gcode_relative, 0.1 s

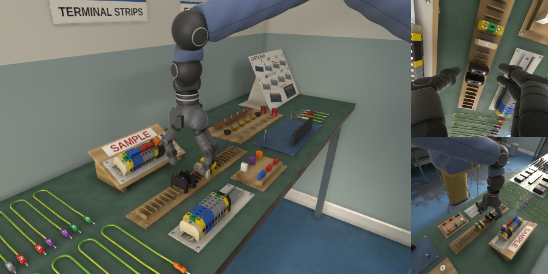R 702 -188 76, -1 1 -100, -96 -29 1, 80, tips 0 -52 177, 15 50 178, -15 50 179. Camera 203 308 473, 60 -68 -41, -75 -66 1

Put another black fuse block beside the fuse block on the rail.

G91 G1 X0.1 Y-0.2 Z-0.4 A0.0 B0.0 C0.0 S79.8
